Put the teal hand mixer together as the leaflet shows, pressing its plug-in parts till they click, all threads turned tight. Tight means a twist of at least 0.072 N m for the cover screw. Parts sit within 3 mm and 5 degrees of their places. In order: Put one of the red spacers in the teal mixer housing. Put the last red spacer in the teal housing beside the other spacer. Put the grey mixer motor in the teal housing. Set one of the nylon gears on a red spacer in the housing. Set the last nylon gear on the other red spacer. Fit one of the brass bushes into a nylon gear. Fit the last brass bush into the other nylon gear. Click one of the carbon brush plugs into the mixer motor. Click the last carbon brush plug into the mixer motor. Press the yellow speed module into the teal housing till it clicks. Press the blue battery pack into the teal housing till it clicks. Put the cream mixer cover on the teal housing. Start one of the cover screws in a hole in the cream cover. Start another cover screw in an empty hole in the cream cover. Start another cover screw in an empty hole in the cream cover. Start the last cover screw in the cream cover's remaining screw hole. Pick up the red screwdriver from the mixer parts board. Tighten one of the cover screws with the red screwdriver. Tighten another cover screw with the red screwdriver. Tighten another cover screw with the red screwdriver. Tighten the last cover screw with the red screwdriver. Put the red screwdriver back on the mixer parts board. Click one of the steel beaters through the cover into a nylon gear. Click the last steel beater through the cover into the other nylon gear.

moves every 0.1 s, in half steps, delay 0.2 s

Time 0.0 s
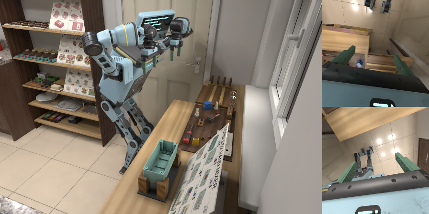C531 R485615551499600500457500410110e412573531 L527617619500600499543501590110e550583690

hold
R500494500 L500494500e508508493
R498480501e494478506 L498480501e519518482
R498464501499500498500e491460511 L498464501499500498500e522514475
R499452502e491448513 L496452501e515502473
R496442501e492444515 L496442501499500498500e507492475
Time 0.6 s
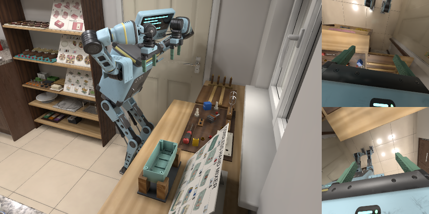C531 R484612552499600500457500410110e411571532 L527614619500600499543501590110e552584688

R496446501499500498500e493446512 L498446501e500484481
R498454501e495448510 L500454500e498480488
R500458500e495446510 L500458500e494476494
R502458499e497446511 L500460500e491468499
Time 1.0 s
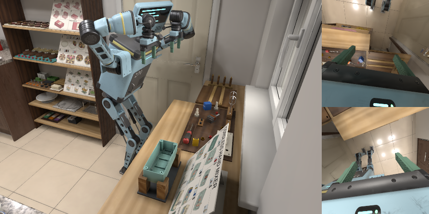C531 R484601552501600500457500410110e409560535 L526603619501600498543501590110e553583683

R502462499e499448511 L500462500e489466504
R504474499501500502500e502452508 L504476499e488470508
R505492496501500504500e507462502 L505494496501500502500e492482509
R505504496e508484498 L507504496501500504500
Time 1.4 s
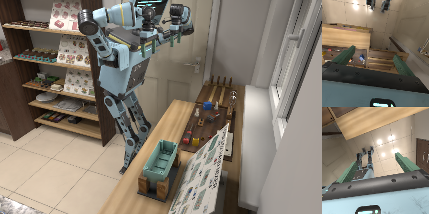C531 R484591552501600500457500410110e408548537 L526593619501600499543501590110e551576682

L504506499
hold
hold
hold
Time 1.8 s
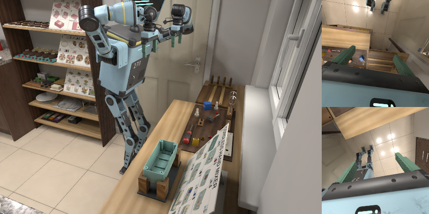C531 R485592551499600500457500410110e410543537 L528594618499600500543501590110e551575683

hold
B501498499
B502495499
L499498498 B502492498
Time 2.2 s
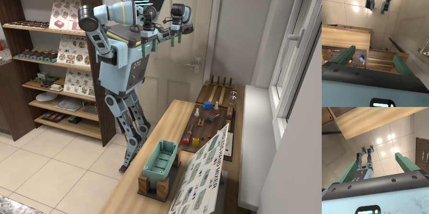C531 R484591551499600500457500410110e410543537 L527593619500600499543501590110e551574683

B503490498
R499500498 B504489497
B505487497
B505484496
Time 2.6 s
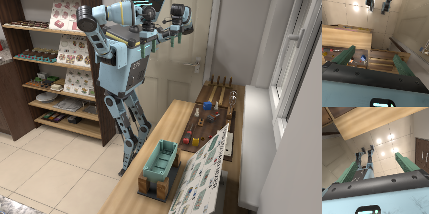C531 R483591547499600500456500410110e408543534 L526593614500600499544501590110e550574679

B506482495
B507480495
B507478495
B508476494
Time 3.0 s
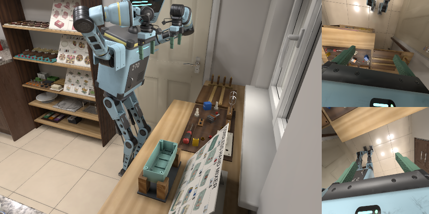C531 R481591539499600500455500411110e406543528 L525593606500600499545501589110e550574671

B509474493
B509472493
B509471493
B510469492
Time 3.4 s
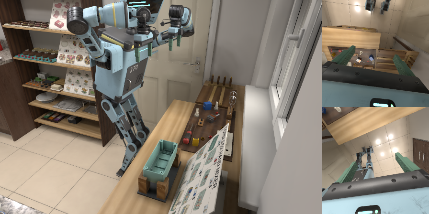C531 R478591527499600500454500411110e403543518 L523593593500600499546501589110e549574658

B511467492
B511466491
B512466491
B512464491
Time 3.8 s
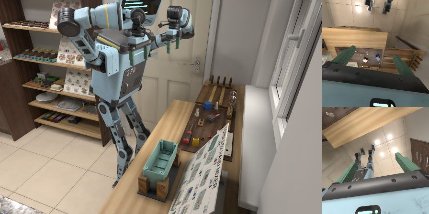C531 R473591512499600500451500413110e398543504 L519593577500600499549501587110e547574642

B512463491
B512462491
B513462490
B513461490
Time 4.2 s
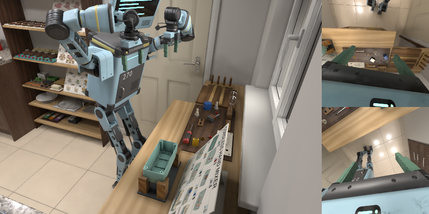C531 R467591495499600500449500414110e391543489 L515593558500600499551501586110e544574622

B513460490
B513460490
B513460490
B513460490
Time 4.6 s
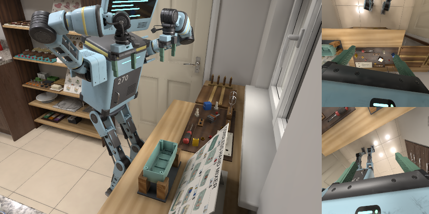C531 R460591478499600500447500415110e384543473 L511593540500600499553501585110e541574601

B513460490
B513460490
B513460490
B513461490
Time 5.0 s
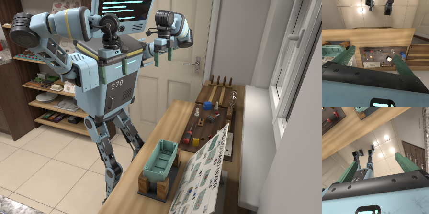C531 R451591457499600500444500417110e376543457 L504593517500600499556501583110e537574580

B513462490
B513462490
B512463491
B512464491
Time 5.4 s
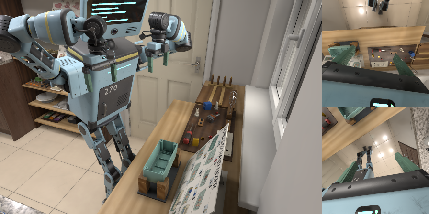C531 R443591439499600500441500419110e368543441 L497593497500600499559501581110e532574559

B512465491
B511466491
B510468492
B510469493
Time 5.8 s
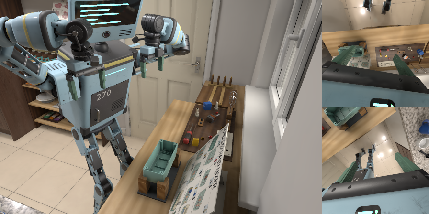C531 R435591422499600500439500421110e360543426 L491593479500600499561501579110e528574540

B510471493
B509473493
B509474493
B508476494
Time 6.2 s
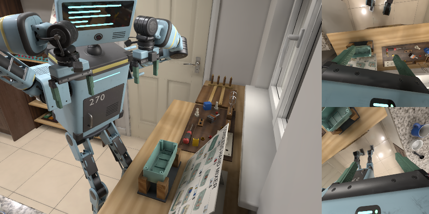C531 R429591410499600500438500422110e352543414 L485593466500600499562501578110e523574524

B507478495
B507480495
B506482495
B505484496
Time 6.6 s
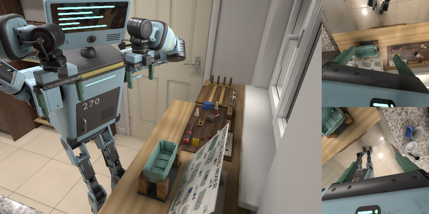C531 R422591398499600500436500423110e347543405 L480593453500600499564501577110e519574511

B505486497
B504489497
B503491497
B502493498
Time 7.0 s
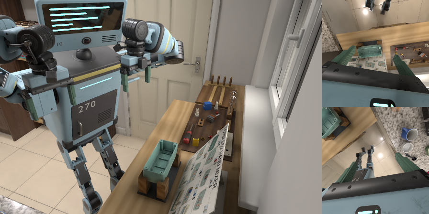C531 R418591391499600500435500424110e343543398 L477593445500600499565501576110e516574502

B502495499
hold
hold
hold
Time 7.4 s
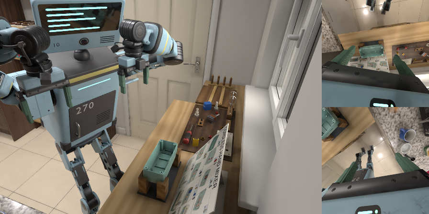C531 R417591389499600500435500424110e341543395 L475593442500600499565501576110e515574499

hold
hold
hold
R500500500
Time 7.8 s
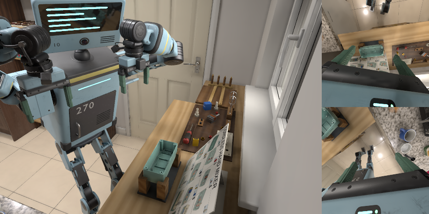C531 R417591389499600500435500424110e341543395 L476593443500600499565501576110e515574499

hold
hold
hold
L502502501
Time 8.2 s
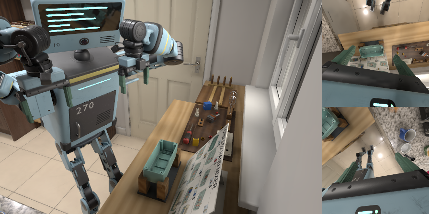C531 R417591389499600500435500424110e341543395 L476593442500600499565501576110e515574498

L517512516500496500500e513492529
L537524533500492500460e526484563
L558538551500488500460e534480596
L572548566500486500460e532476620
L579556572500484500460e532498618
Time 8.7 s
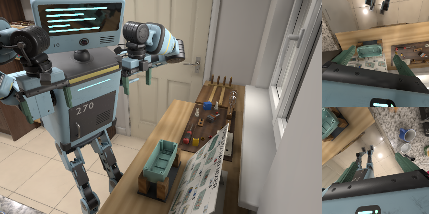C531 R417591389499600500435500424110e341543395 L479596446500600500563500578106e518573505

L581554573500484500460e533528607
L580556572501484502469e530544598
L581558573500484500500e523550595
L581556573500482500500e514548592
